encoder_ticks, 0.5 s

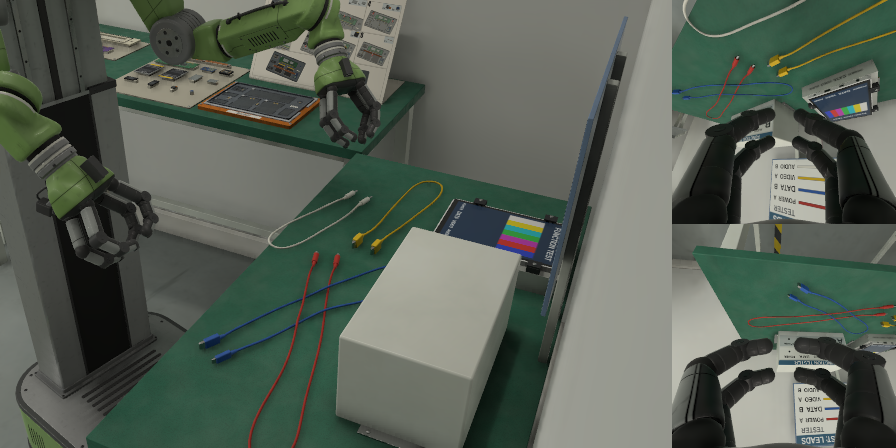R joints 23 -20 33 103 60 -101 -98, 514 -253 200, 62 25 -74, -37 93 0, 20, tips 18 -18 130, 18 18 131, -18 18 131, -18 -18 131. L joints 22 -28 47 93 58 -97 -101, 516 248 200, 62 -25 -74, 38 93 0, 20, tips 18 18 147, 18 -18 147, -18 -18 147, -18 18 147. Torso joints 830. Base. Camera 1229 -724 769, -52 67 -54, 78 63 3
2307,1820,2427,3218,2728,893,933,20,18,-18,130,18,18,131,-18,18,131,-18,-18,131,2296,1730,2586,3110,2703,944,901,20,18,18,147,18,-18,147,-18,-18,147,-18,18,147,830,0,0,2048

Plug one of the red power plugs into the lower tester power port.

2308,1813,2429,3225,2730,891,934,20,18,-19,131,18,19,130,-18,19,130,-18,-19,130,2299,1724,2587,3116,2707,942,900,20,18,18,147,18,-18,147,-18,-18,147,-18,18,147,830,111,-22,2178
